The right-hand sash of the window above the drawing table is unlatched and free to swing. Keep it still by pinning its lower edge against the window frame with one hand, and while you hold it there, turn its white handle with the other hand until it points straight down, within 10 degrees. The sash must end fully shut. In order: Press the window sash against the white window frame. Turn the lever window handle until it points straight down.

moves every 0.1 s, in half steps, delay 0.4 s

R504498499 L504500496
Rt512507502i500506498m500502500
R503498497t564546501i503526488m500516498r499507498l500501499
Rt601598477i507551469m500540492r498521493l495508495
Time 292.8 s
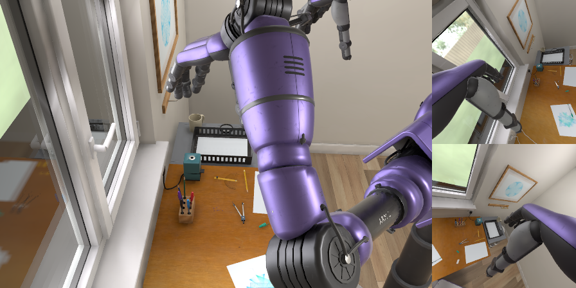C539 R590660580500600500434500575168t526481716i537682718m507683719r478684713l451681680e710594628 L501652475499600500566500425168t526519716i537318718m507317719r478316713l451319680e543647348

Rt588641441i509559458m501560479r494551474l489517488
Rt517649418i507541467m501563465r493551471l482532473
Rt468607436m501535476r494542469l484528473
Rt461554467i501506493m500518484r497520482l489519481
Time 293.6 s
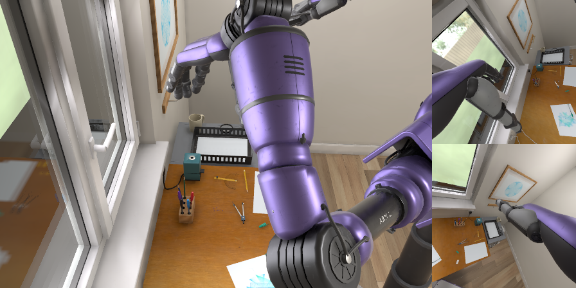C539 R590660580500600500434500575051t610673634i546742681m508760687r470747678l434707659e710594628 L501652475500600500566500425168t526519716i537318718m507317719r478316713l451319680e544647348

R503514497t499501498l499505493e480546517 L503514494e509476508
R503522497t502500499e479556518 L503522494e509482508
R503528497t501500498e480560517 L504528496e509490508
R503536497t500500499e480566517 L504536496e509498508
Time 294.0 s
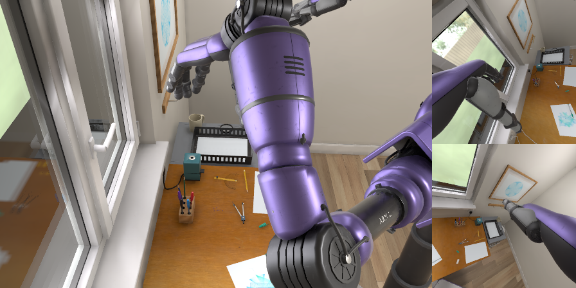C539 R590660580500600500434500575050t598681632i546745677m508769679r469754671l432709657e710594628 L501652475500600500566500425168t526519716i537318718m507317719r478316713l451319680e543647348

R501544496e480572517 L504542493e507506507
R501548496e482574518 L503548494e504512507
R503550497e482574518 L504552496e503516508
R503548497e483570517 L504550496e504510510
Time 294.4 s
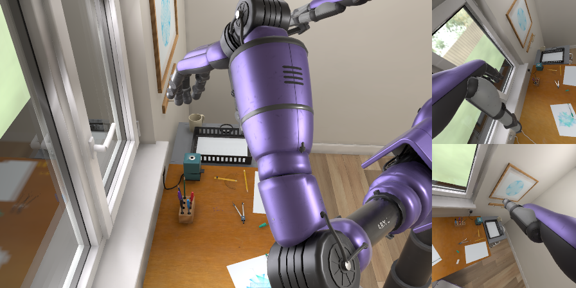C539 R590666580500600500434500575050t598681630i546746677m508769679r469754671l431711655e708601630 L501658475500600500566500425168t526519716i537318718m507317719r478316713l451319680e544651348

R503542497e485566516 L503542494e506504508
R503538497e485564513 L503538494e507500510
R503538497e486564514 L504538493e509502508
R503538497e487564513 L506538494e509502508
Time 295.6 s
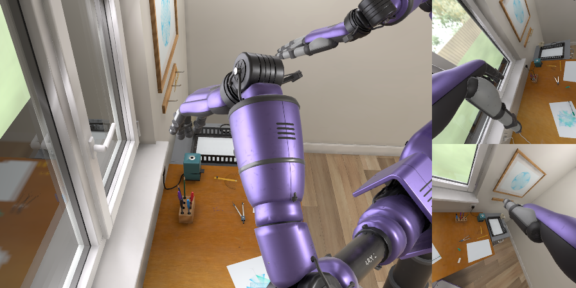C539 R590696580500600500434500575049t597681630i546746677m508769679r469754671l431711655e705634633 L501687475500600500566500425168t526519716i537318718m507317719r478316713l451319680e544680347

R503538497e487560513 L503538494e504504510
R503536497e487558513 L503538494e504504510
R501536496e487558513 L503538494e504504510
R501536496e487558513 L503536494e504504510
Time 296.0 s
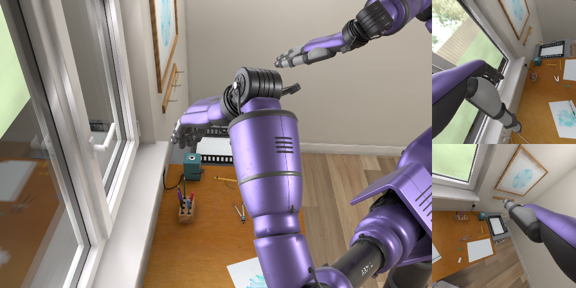C539 R590704580500600500434500575049t597681630i546746677m508769679r469754671l431711655e704644634 L501696476500600500566500425168t526519716i537318718m507317719r478316713l451319680e544688348

R503536497e489558511 L504536496e503504511
R503538497e487560513 L504538496e503506511
R503536497e487560513 L504538496e504506510
R501536499e487560513 L503538494e504506510
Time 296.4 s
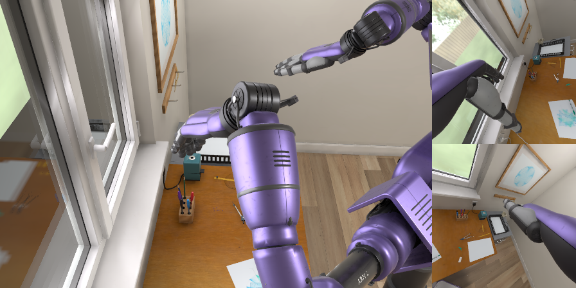C539 R590713580500600500434500575049t597681630i546746677m508769679r469754671l431711655e703653634 L501704475500600500566500425168t526519716i537318718m507317719r478316713l451319680e544697348

R501538499e487560513 L503540494e503508511
R503540497e486562514 L503542494e501512510
R503538497e487560513 L501538496e503508511
R503540497e487562513 L503538494e503508511
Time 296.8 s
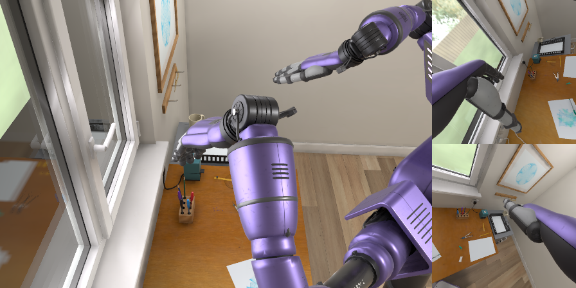C539 R590721580500600500434500575049t597681630i546746677m508769679r469754671l431711655e702662635 L501713476500600500566500425168t526519716i537318718m507317719r478316713l451319680e544705348

R503540497e486564514 L504540496e504508510
R501538496e486564514 L504540496e501512510
R501536496e486562514 L503538494e503510511
R503534497e487560513 L503536494e504506510
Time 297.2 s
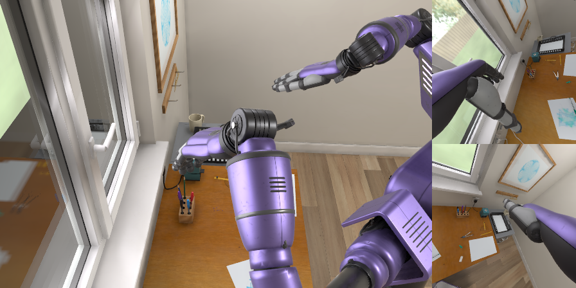C539 R590730580500600500434500575049t597682630i546746677m508769679r469754671l431711655e701672636 L501721476500600500566500425168t526519716i537318718m507317719r478316713l451319680e543715348

R503528497e487556510 L504528493e509498508
R503518497e487548510 L506518494e509490508
R503510497e489536511 L504510496e506482508
Re492524511 Le504474507
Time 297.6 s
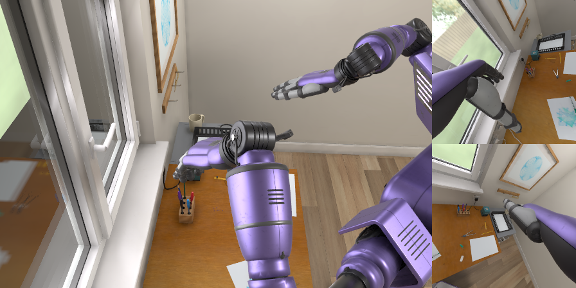C539 R590739580500600500434500575049t597681630i546746677m508769679r469754671l431711655e700682637 L501730475500600500566500425168t526519716i537318718m507317719r478316713l451319680e543724349

L503502494
hold
hold
hold
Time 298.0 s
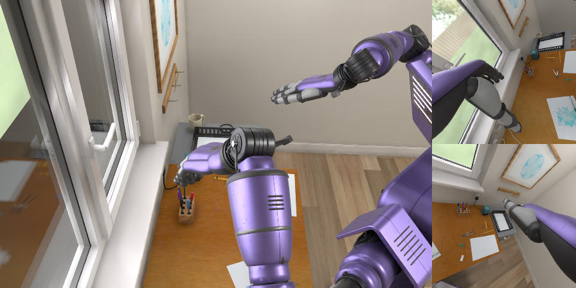C539 R590742580500600500434500575049t597681630i546746677m508769679r469754671l431711655e699688637 L501734475500600500566500425168t526519716i537318718m507317719r478316713l451319680e544729349

R503502497
R503504497
R503508497e490530513 Le507472510
R503512497e489538511 L503498497e510472510
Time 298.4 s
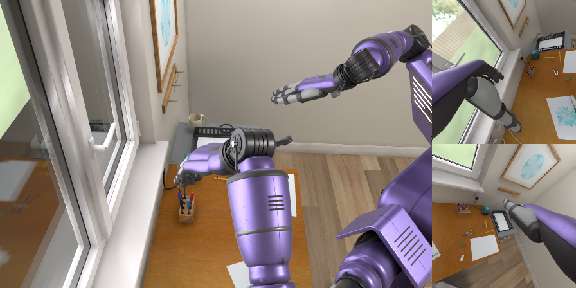C539 R590743580500600500434500575049t597681630i546746677m508769679r469754671l431711655e699689637 L501734475500600500566500425168t526519716i537318718m507317719r478316713l451319680e544729349

R503518497e489540511 L503498497e510472513
R501518499e490538513 Le509474511
R501520499e490542513 Le507478513
R503526497e489546514 Le509480514
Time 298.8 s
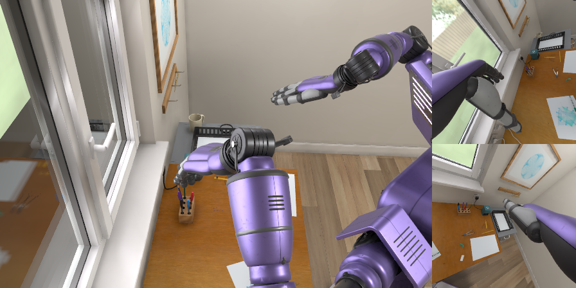C539 R590744580500600500434500575050t597682630i546746677m508769679r469754671l431711655e698690637 L501734475500600500566500425168t526519716i537318718m507317719r478316713l451319680e544729349

R501530499e487550513 Le510480516
R501530499e489552514 Le510482518
R503532497e489556514 Le509484520
R503534497e489556514 L504496496e509486520
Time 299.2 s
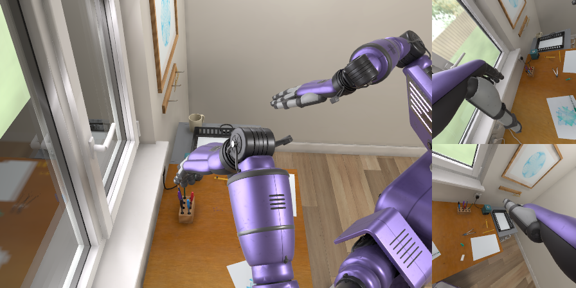C539 R590749580500600500434500575050t597682630i546746677m508769679r469754671l431711655e697695638 L501734475500600499566500425168t526519716i537318718m507317719r478316713l451319680e546728349

R500538497e489558514 Le509488523
R500540497e486562514 Le507490524
R501542499e486562517 Le506492525
R501542499e489560517 Le506492525
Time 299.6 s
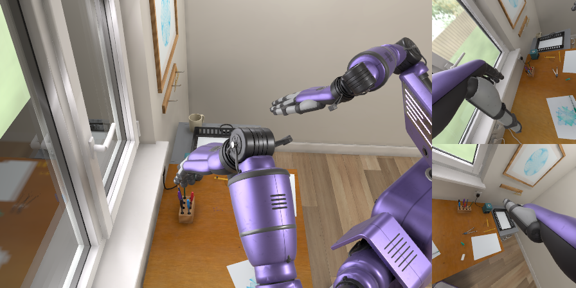C539 R590756580500600500434500575049t597682630i546746677m508769679r469754671l431711655e696703639 L501734475500600499566500425168t526519716i537318718m507317719r478316713l451319680e548729350

R503542497e487562516 Le506494528
R503544497e486564517 Le504496530
R501546499e486564517 Le503498531
R501544499e486564517 Le503498531
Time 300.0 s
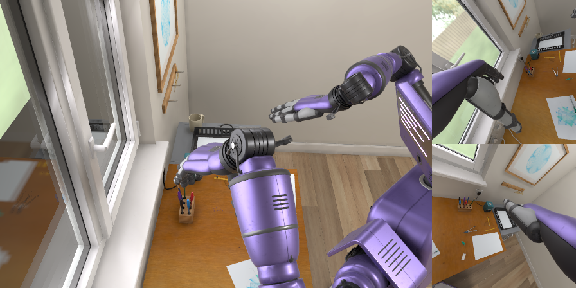C539 R590765580500600500434500575050t597681630i546746677m508769679r469754671l431711655e694712640 L501734475500600500566500425168t526519716i537318718m507317719r478316713l451319680e551731352

R503544497e486564517 Le502498533
R503540497e486562517 L503498497e502498533
R501540499e487560516 Le500500534
R501540499e487560516 Le502500535
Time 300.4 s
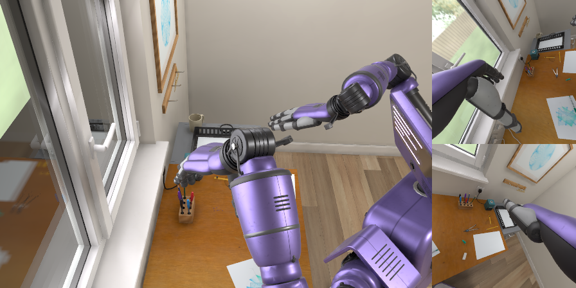C539 R590776580500600500434500575050t597681630i546746677m508769679r469754671l431711655e693723642 L501734475500600500566500425168t526519716i537318718m507317719r478316713l451319680e553734355

R501540499e485562516 Le500500537
R503536497e485560516 Le499502535
R503536497e487558516 Le497502537
R503534497e487556516 L503500497e499502538
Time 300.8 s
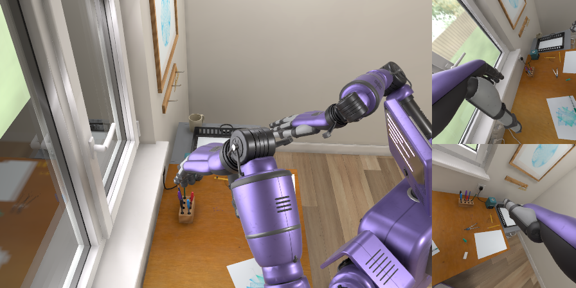C539 R590785580500600500434500575050t597682630i546746677m508769679r469754671l431711655e691732643 L502734475500600500566500425168t526519716i537318718m507317719r478316713l451319680e555737358

R500532497e486556514 Le499504538
R500528497e487554513 Le497504540
R503524497e489550514 Le495502537
R503522497e489544514 Le495498534
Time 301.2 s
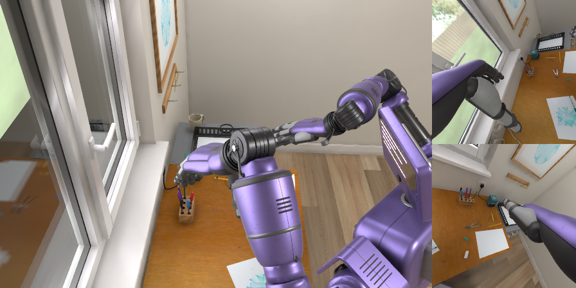C539 R590793580500600500434500575049t597681630i546746677m508769679r469754671l431711655e689742645 L502734475500600500566500425168t526519716i537318718m507317719r478316713l451319680e556740362

R503518497e490538513 L501500499e493496530
R503518497e490536513 Le492496528
R501514499e493532513 Le493496527
R503510497e494526511 L503500500
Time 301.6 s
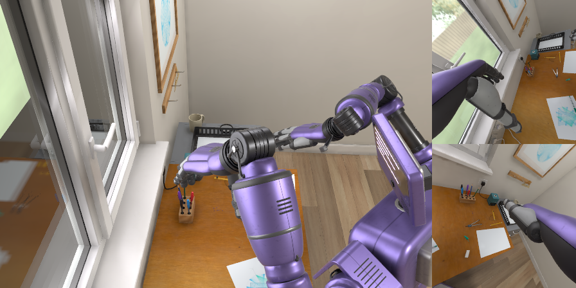C539 R590800580500600500434500575050t597681630i546746677m508769679r469754671l431711655e687750645 L501734475500600500566500425168t526519716i537318718m507317719r478316713l451319680e557744367

Re496520510
hold
hold
hold
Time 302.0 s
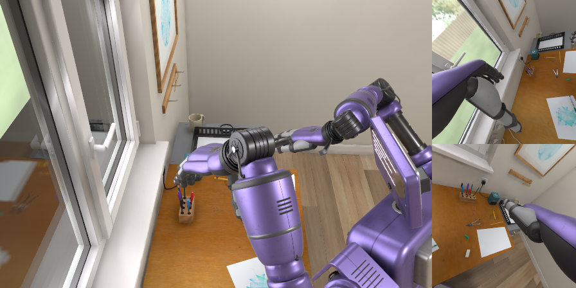C539 R590803580500600500434500575050t597681630i546746677m508769679r469754671l431711655e685754646 L501734475500600500566500425168t526519716i537318718m507317719r478316713l451319680e558745369

R489502497500498503500e504504507 L493496504501500507500
R475504497501494504500e516488501 L483488509503500514500
R459504499503490508500e524476496 L475480514504502521500
R446506497503486511500e528472494 L465478519506500528500
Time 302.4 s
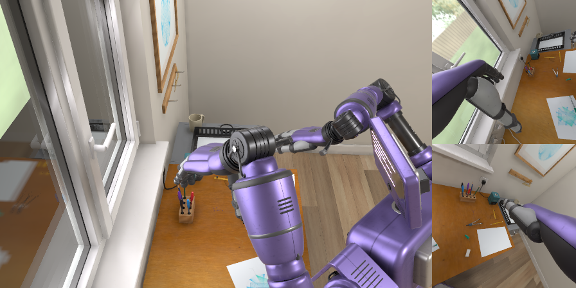C539 R590803580500600500434500575050t597681630i546746677m508769679r469754671l431711655e685755646 L501734475500600500566500425168t526519716i537318718m507317719r478316713l451319680e558745369

R436506499504484516500e520484500 L459476521507500532500
R431506502504482518500e503512514 L456474524507500535500
R428508502504480521500e490534527 L455476526507500538500
R426512503504480521500e487544533 L456478527507500538500
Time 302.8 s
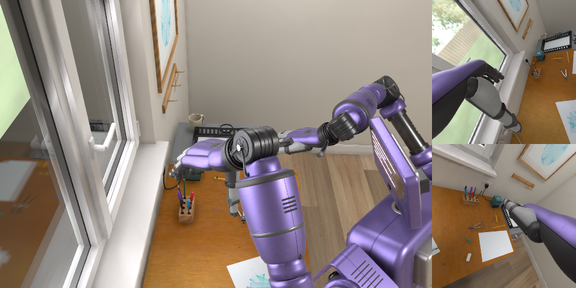C539 R583805580498600501429497571050t597681630i546746677m508769679r469754671l431711655e689750644 L496731478488599502565509425168t526519716i537318718m507317719r478316713l451319680e558745369

R426512503506480523500 L458478523507498538500
R428512505506480523500 L458478520506498540500
R428512507506480523500 L459478521506498540500
R427514509504480521500 L461480523506496540500
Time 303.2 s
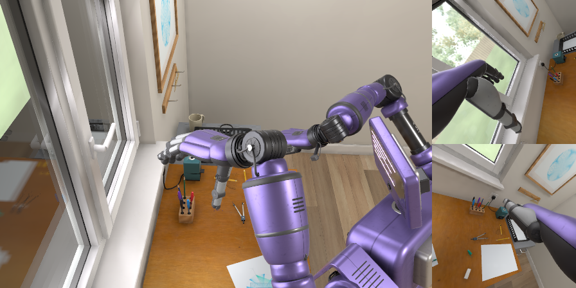C539 R567807580488599504420488559050t597681630i546746676m508769679r469754671l431711655e689747642 L484725484463593505561529426168t526519716i537318718m507317719r478316713l451319680e559747367

R427514509504480521500 L462482521504496538500
R428514507506480523500 L462480521504496538500
R429514509507480521500 L462480521503494537500
R428514510506480520500 L462482521503492537500
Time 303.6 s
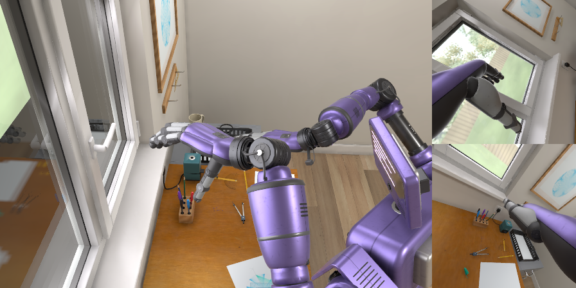C539 R550809582476597506414475544050t597681630i546746676m508769679r469754671l431711655e686754646 L473720489438578507552547429168t526519716i537318718m507317719r478316713l451319680e558751364

R427514512506482520500 L465482521503490537500
R427514509506482520500 L466482523503488537500
R427514509506484520500 L466480523504488535500
R428514510506484520500 L466482523503486534500
